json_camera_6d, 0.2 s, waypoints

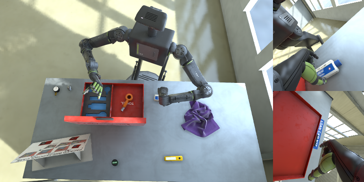R -284 27 1201, -40 85 -34, 87 24 -42, 72, tips 15 -12 123, 15 105 124, 6 44 74, -10 40 66, -22 39 60. L 211 36 1491, -1 37 93, -15 92 -37, 50, tips 15 -2 124, 15 -91 126, 6 -44 74, -10 -41 66, -22 -39 59. Base. Camera 2278, 2 -40 -92
{"right": {"position": [-0.284, 0.027, 1.201], "rotation": [0.280, 0.467, 0.839, 0.873, 0.241, -0.425], "gripper": 0.072, "thumb": [0.015, -0.012, 0.123], "index": [0.015, 0.105, 0.124], "middle": [0.006, 0.044, 0.074], "ring": [-0.010, 0.040, 0.066], "little": [-0.022, 0.039, 0.060]}, "left": {"position": [0.211, 0.036, 1.491], "rotation": [0.989, 0.144, -0.046, -0.151, 0.918, -0.367], "gripper": 0.050, "thumb": [0.015, -0.002, 0.124], "index": [0.015, -0.091, 0.126], "middle": [0.006, -0.044, 0.074], "ring": [-0.010, -0.041, 0.066], "little": [-0.022, -0.039, 0.059]}, "base": [0.000, 0.000, 0.000]}

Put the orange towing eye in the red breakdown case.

{"right": {"position": [-0.225, 0.062, 1.274], "rotation": [0.605, 0.067, 0.794, 0.766, 0.222, -0.603], "gripper": 0.072, "thumb": [0.015, -0.012, 0.123], "index": [0.015, 0.106, 0.124], "middle": [0.006, 0.043, 0.074], "ring": [-0.010, 0.040, 0.066], "little": [-0.021, 0.038, 0.060]}, "left": {"position": [0.211, 0.036, 1.491], "rotation": [0.989, 0.144, -0.045, -0.151, 0.917, -0.368], "gripper": 0.050, "thumb": [0.015, -0.002, 0.124], "index": [0.015, -0.091, 0.126], "middle": [0.006, -0.044, 0.073], "ring": [-0.010, -0.041, 0.066], "little": [-0.021, -0.039, 0.059]}, "base": [0.000, 0.000, 0.000]}
